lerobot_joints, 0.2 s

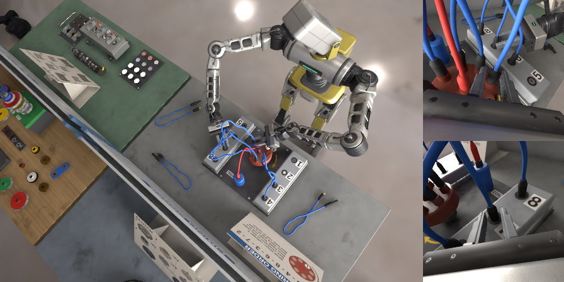R joints 90 48 -125 83 22 20 -118, 576 -167 89, 51 73 -46, 82 -57 0, 27. L joints 99 25 -126 114 0 -35 -75, 476 -41 134, 59 -64 -49, -74 -67 0, 27. Torso joints 468. Base. Camera 874 300 1539, -18 -34 -92, -64 75 -16
{"right_j1.pos": 90.0, "right_j2.pos": 47.8, "right_j3.pos": -125.4, "right_j4.pos": 82.8, "right_j5.pos": 21.9, "right_j6.pos": 20.0, "right_j7.pos": -118.3, "right_grip.pos": 24, "left_j1.pos": 98.9, "left_j2.pos": 25.1, "left_j3.pos": -125.7, "left_j4.pos": 114.0, "left_j5.pos": -0.1, "left_j6.pos": -34.7, "left_j7.pos": -74.6, "left_grip.pos": 24, "t1.pos": 467.7, "forward.pos": 0.0, "left.pos": 0.0, "turn_left.pos": 0.0}

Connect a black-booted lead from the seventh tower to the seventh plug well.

{"right_j1.pos": 90.5, "right_j2.pos": 47.8, "right_j3.pos": -125.9, "right_j4.pos": 83.0, "right_j5.pos": 21.9, "right_j6.pos": 19.8, "right_j7.pos": -117.8, "right_grip.pos": 24, "left_j1.pos": 98.8, "left_j2.pos": 25.1, "left_j3.pos": -125.8, "left_j4.pos": 114.0, "left_j5.pos": -0.1, "left_j6.pos": -34.7, "left_j7.pos": -74.6, "left_grip.pos": 24, "t1.pos": 467.8, "forward.pos": 0.1, "left.pos": 0.0, "turn_left.pos": 0.0}
